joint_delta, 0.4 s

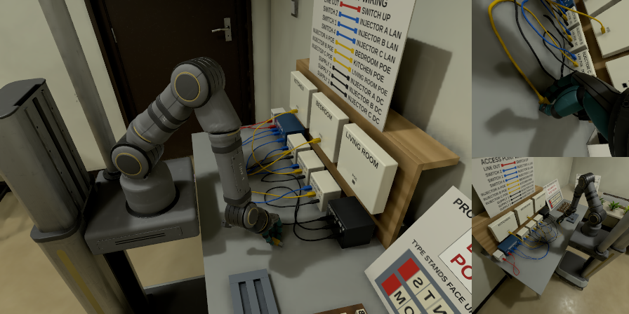R joints 20 38 -15 132 -76 -44 0, 380 -107 764, 16 -16 -97, 70 72 0, 11, tips 13 27 104, 20 51 105, 5 50 105. Torso joints 538. Base. Camera 221 -643 1455, 10 81 -58, 98 -18 -7

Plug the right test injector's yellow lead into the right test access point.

R500501500500501500500489t501507498i500496499m500496498 B500500500
